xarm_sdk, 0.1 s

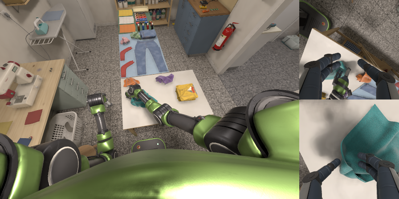R 589 83 864, 13 -11 -99, -20 -98 9, 41, tips 0 -30 145, 12 28 146, -12 29 146. L 492 274 1032, 13 -11 -99, 85 52 5, 41, tips 0 29 145, 12 -28 146, -12 -28 147. Base. Head -9 63. Camera 96 -8 1772, 45 -7 -89, -15 -99 0
right.set_servo_cartesian([588.8, 83.4, 864.5, 175.0, -8.6, -10.7])
right.set_gripper_position(279)
right.move_thumb(0.0, -30.0, 145.1)
right.move_index(11.5, 28.2, 146.0)
right.move_middle(-11.5, 28.8, 146.2)
left.set_servo_cartesian([491.8, 274.0, 1032.1, 176.9, 9.3, 120.6])
left.set_gripper_position(274)
left.move_thumb(0.0, 29.4, 145.5)
left.move_index(11.5, -28.4, 146.5)
left.move_middle(-11.5, -28.3, 146.6)
base.move(0.0, 0.0, 0.0)
head.move(-8.7, 63.0)

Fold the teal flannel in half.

right.set_servo_cartesian([588.8, 86.9, 866.1, 175.0, -8.6, -10.7])
right.move_thumb(0.0, -29.5, 145.0)
right.move_index(11.5, 28.2, 146.2)
right.move_middle(-11.5, 29.3, 146.2)
left.set_gripper_position(272)
left.move_thumb(0.0, 29.1, 145.4)
left.move_index(11.5, -28.4, 147.0)
left.move_middle(-11.5, -28.5, 146.9)
base.move(-0.1, -0.2, 0.0)
